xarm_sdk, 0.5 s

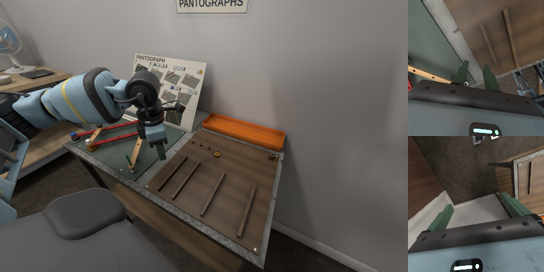R 384 -198 228, 0 0 -100, 0 100 0, 110. L 415 355 70, 1 -1 -100, -56 -83 0, 34. Base. Head 34 39. Camera 210 48 414, 64 44 -63, 56 -83 0
right.set_servo_cartesian([384.1, -197.6, 228.3, -180.0, 0.1, 180.0])
right.set_gripper_position(850)
left.set_servo_cartesian([415.0, 355.3, 70.4, 179.7, -0.8, -34.2])
left.set_gripper_position(263)
base.move(0.0, 0.0, 0.0)
head.move(34.4, 39.0)

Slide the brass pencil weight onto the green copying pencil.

right.set_servo_cartesian([384.0, -197.7, 228.1, -180.0, 0.0, 180.0])
left.set_servo_cartesian([508.9, 273.2, 68.9, 179.6, -0.3, -5.4])
base.move(0.0, -0.2, 0.0)
